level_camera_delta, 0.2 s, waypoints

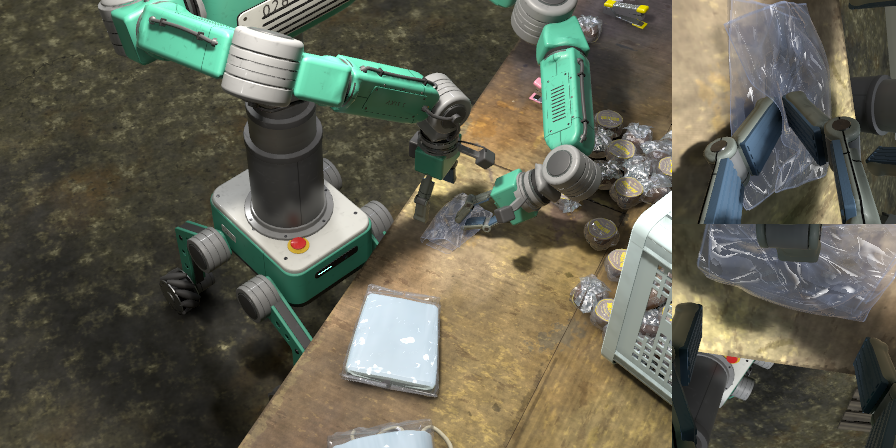R 134 1413 1323, 0 100 0, -50 0 -86, 92. L 182 1442 1295, -75 65 13, -58 -74 34, 3. Base. Camera 1464, -2 74 67, 100 3 0

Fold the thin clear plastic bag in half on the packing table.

R501506498500501500500 L500500500500500500497 B500500500
